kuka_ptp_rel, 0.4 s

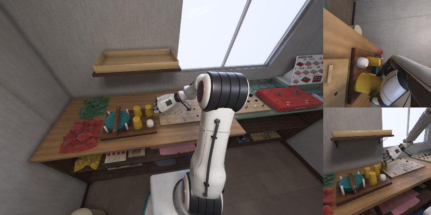R joints 13 22 110 -90 -86 14, 621 102 993, 62 45 -64, -58 82 2, 34, tips 21 27 177, 21 102 178, 9 64 89, -15 61 79, -31 59 72. Torso joints 521. Base. Head -8 45. Camera 22 145 1590, 70 -10 -70, -14 -99 0

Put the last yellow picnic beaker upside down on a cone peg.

PTP_REL {A1 -4.31, A2 -6.08, A3 9.48, A4 0.63, A5 1.81, A6 -4.32}
GRIP(19.1)
